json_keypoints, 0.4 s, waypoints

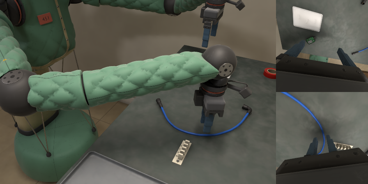R 961 -239 44, 0 0 -100, 44 -90 0, 30. L 859 106 169, 0 0 -100, 0 -100 0, 110. Camera 1052 -849 560, -38 73 -57, 88 47 1
{"right": {"points": [961.1, -239.1, 164.1, 950.1, -216.7, 44.1, 972.2, -261.5, 44.1]}, "left": {"points": [858.9, 105.4, 288.8, 858.7, 40.7, 168.7, 858.6, 170.7, 169.0]}}

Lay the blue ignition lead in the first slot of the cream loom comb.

{"right": {"points": [965.0, -244.2, 132.0, 954.0, -221.9, 12.0, 976.2, -266.6, 12.0]}, "left": {"points": [858.7, 105.4, 289.0, 858.6, 40.6, 168.9, 858.6, 170.6, 169.1]}}
